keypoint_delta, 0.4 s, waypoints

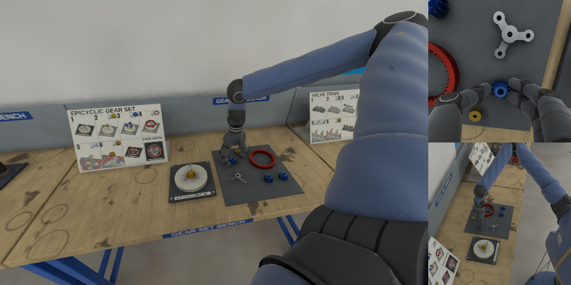R 95 564 603, 1 100 0, -97 1 -24, 33, tips 0 -29 176, 15 27 178, -15 27 178. Head -33 37. Camera 587, 0 60 80, 100 0 0

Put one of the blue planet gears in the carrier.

R500500500484500496516500504t500506498i500496499m500495498
